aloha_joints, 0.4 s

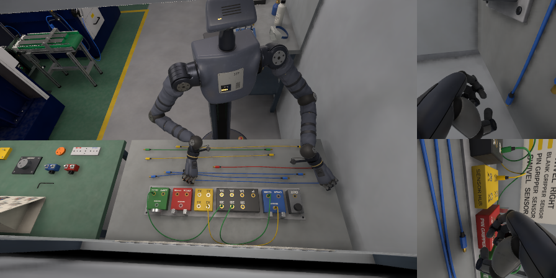R joints -12 38 -24 126 -24 -79 17, 404 -341 54, 10 -68 -73, 99 15 0, 10, tips 18 29 107, 18 65 108, 7 43 74, -10 41 66, -21 39 59. L joints 26 39 -39 87 -10 -60 10, 619 394 54, 22 74 -64, -96 29 1, 10, tips 18 -30 106, 17 -65 108, 6 -43 74, -10 -41 66, -21 -39 59. Torso joints 805. Base. Camera 760 -217 1053, -49 5 -87, 24 97 -8
[0.448, 0.675, -0.687, 1.522, -0.181, -1.043, 0.181, 0.10, 0.018, -0.030, 0.106, 0.017, -0.065, 0.108, 0.006, -0.043, 0.074, -0.010, -0.041, 0.066, -0.021, -0.039, 0.059, -0.206, 0.659, -0.416, 2.196, -0.419, -1.383, 0.299, 0.10, 0.018, 0.029, 0.107, 0.018, 0.065, 0.108, 0.007, 0.043, 0.074, -0.010, 0.041, 0.066, -0.021, 0.039, 0.059, 0.805, 0.000, 0.000, 0.000]

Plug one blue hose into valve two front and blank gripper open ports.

[0.421, 0.620, -0.696, 1.402, -0.275, -0.954, 0.259, 0.10, 0.018, -0.029, 0.107, 0.017, -0.065, 0.108, 0.006, -0.044, 0.074, -0.010, -0.041, 0.066, -0.021, -0.040, 0.059, -0.170, 0.541, -0.452, 2.031, -0.539, -1.421, 0.414, 0.10, 0.018, 0.029, 0.107, 0.017, 0.065, 0.108, 0.007, 0.044, 0.073, -0.010, 0.041, 0.065, -0.021, 0.040, 0.059, 0.806, 0.000, 0.000, 0.000]
